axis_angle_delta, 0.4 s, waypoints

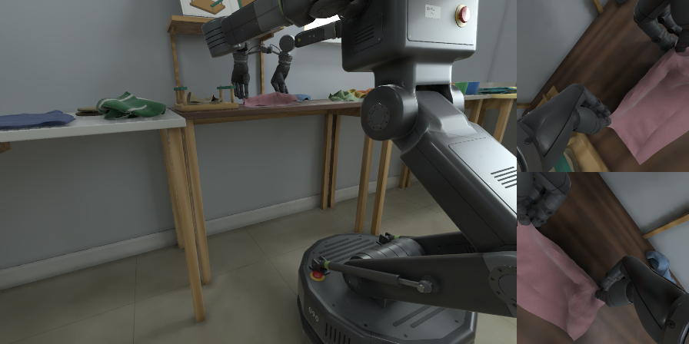R 619 21 823, -36 -8 -93, 91 20 -37, 0, tips 14 36 125, 21 49 125, 5 51 126, -12 47 122, -28 49 110. L 617 206 823, -36 7 -93, -91 19 37, 0, tips 16 -38 125, 22 -52 126, 4 -50 126, -12 -47 122, -28 -49 110. Base. Camera -452 625 848, 87 -38 -32, -41 -91 -3

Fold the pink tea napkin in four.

right position: 1.2 0.0 -1.3; rotation: -0.07 1.00 0.00 2.5; thumb: 0.3 2.6 -1.1; index: -0.1 -1.3 -0.6; middle: 0.0 -0.8 -0.4; ring: 0.0 0.1 0.0; little: 0.0 0.1 0.0
left position: 1.2 0.0 -1.2; rotation: 0.32 0.95 -0.01 2.5; thumb: 0.1 -2.5 -1.1; index: -0.2 1.4 -0.6; middle: 0.1 0.8 -0.4; ring: 0.0 0.0 0.0; little: 0.0 0.0 0.0
base: 0.0 0.0 0.0
